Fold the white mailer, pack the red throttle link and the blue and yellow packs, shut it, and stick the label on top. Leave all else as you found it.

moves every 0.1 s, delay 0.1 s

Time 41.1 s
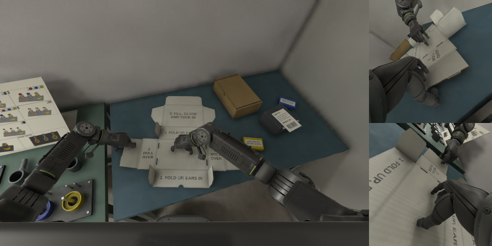C555 R498667331500600500402500520047t513498604i513581604m505536562r492534555l482533550e571609277 L435669335514599502402514487027t513488590i513433591m505463562r492467556l482468550e402602266 E500556

L501502500
Rt500501500i500504500 Li500499500
hold
Lt500501500
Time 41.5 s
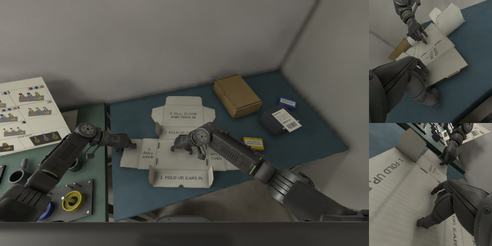C555 R497667331500600500402500520048t513498604i513580604m505536562r492534555l482533550e571609277 L435670335513599502402514487027t513488590i513433591m505463562r492467556l482468550e403602267 E500556

L505500501
Rt501501500 L509499501
Rt500502501 L513499500
L513499500
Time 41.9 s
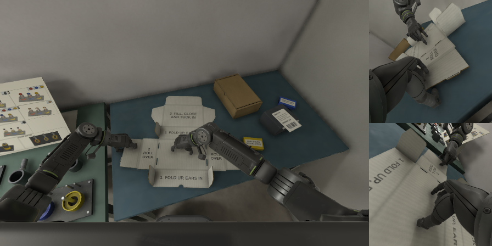C555 R498667331500600500402500520047t513499604i513581605m505536562r492534555l482533550e571609277 L436670335513599502402513487028t513489590i513432591m505463562r492467556l482468550e403602266 E500556

Rt500503501 L513497500
Rt499503500 L511493501
L508487501
L506482501
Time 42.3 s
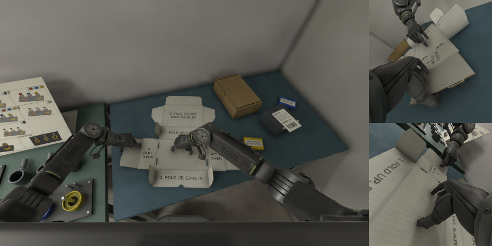C555 R498667331500600500402500520047t513498604i513581605m505536562r492534555l482533550e571609277 L441669335513599502402513487029t513489590i513432591m505463562r492467556l482468550e403603266 E500556

Rt499504501i500504500 L507477500
L508474500
Rt499505501 L510471500t500497500i500503500
L513469500t500493499i500507499m500500498r500500498l500499498
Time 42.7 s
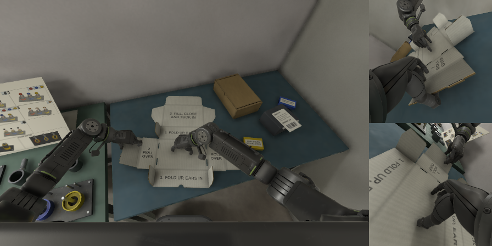C555 R498667331500600500402500520047t513499604i513581605m505536562r492534555l482533550e571610277 L443661335513599502402513487029t513489591i513432591m505463562r492467556l482468550e400601264 E500556

Ri500504499 L518468500t501487498i502512497m500500497r500500497l500500498
L523467500t501485496i502513495l501500498e494493504
Rt499505500 L530468500499500499500t500504501i499496502m500500502r500500501l500500502
L534471500i499497503r500500502
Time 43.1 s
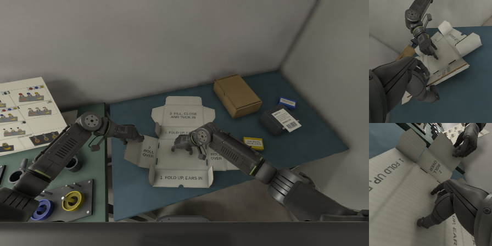C555 R498667331500600500402500520047t512499604i512581605m505536562r492534555l482533550e571609277 L449649334513599502402513487012t514478589i515444588m505463560r492467553l482467548e398599264 E500556

Ri500504499 L540475500t501507502i499494503
Rt499506501 L543479500t500502500i500500501
Ri500503499 L548486500t500495499i500504499m500500499l500500499
Rt499506501 L550494499t501488497i502511496m500500497r500500498l500500498
